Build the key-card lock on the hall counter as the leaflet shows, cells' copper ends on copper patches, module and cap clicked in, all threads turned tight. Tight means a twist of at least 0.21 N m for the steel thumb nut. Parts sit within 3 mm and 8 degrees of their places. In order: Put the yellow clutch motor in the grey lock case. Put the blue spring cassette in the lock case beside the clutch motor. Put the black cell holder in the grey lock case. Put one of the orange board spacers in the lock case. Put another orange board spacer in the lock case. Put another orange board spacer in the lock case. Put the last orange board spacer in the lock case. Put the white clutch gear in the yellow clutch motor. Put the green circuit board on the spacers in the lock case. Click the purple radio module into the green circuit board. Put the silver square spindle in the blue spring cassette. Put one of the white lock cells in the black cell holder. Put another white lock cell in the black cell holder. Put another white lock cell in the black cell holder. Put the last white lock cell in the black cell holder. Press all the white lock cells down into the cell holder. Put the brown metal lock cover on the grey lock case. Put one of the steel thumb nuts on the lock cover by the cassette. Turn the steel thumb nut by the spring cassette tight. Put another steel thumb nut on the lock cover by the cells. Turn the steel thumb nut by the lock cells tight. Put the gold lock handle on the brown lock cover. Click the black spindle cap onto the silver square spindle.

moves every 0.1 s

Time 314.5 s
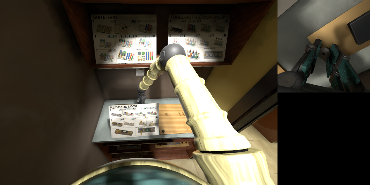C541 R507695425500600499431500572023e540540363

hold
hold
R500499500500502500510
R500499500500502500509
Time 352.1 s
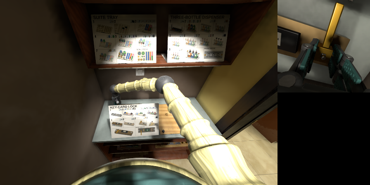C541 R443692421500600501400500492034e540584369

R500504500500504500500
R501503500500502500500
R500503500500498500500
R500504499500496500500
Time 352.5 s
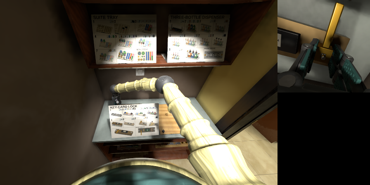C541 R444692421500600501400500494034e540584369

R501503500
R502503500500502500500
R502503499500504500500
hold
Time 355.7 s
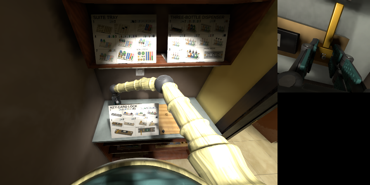C541 R443692421500600500400500493034e539583369

R500503502501500500500
R500503502501503500500
R500503502501503500500
R501503501
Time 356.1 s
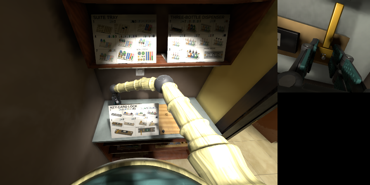C541 R443692422500600501400500495034e539583369

R502503501501498500500
R502504501500496500500
R502503500500498500500
R503503500501502500500
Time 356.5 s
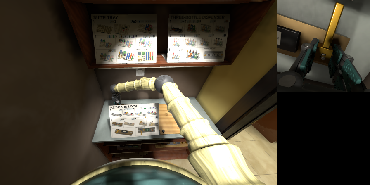C541 R444692422500600501400500492034e539583369

R504503500501504500500
R504504499500502500500
R502504498500498500500
R500503498500496500500
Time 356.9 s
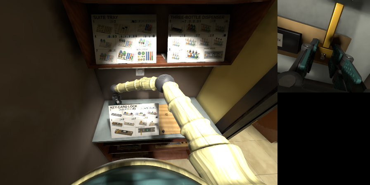C541 R444692422500600501400500495034e540582369

hold
hold
hold
R501504499500500500510
R501504499500500500505
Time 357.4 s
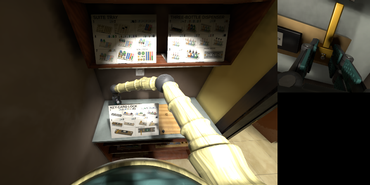C541 R444692421500600501400500492034e540582369

hold
hold
hold
hold
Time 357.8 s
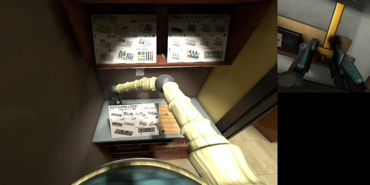C541 R445693421500600501400500492039e540582369

R500487500500502500500
R503475501500501500494
R520477501500497500500e524482502
R539489501499492500500
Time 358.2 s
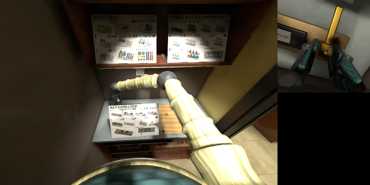C541 R448686421500600502400500491033e545577370

R552497503499490500500e547494502
R553501504499489500500e549495499
R553502504500489500500e547496498
R552501503500489500500e546495496
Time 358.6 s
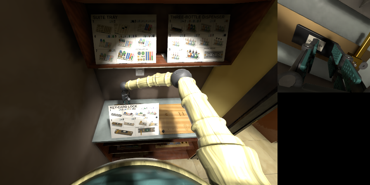C541 R471685423500600502403500475033e565574369

R552502502499489500500e543497495
R553502503499489500500e543497493
R553502503499489499500e540496492
R552501503500489499500e541497490
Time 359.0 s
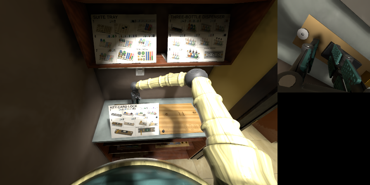C541 R494686424499600501409500459033e584572367

R552501503500489500500e541499489
R553502503499489500500e539499488
R553502504499489499500e537500487
R553502504500489499500e536499486
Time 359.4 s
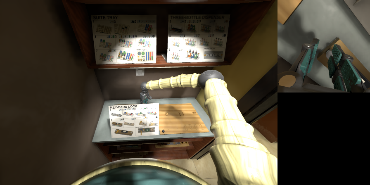C541 R517687426499600500417500444033e601572361

R553502502500489499500e537500484
R552501501500489500500e535501484
R552502497499489500500e535499482
R551502492499489499500e536500480
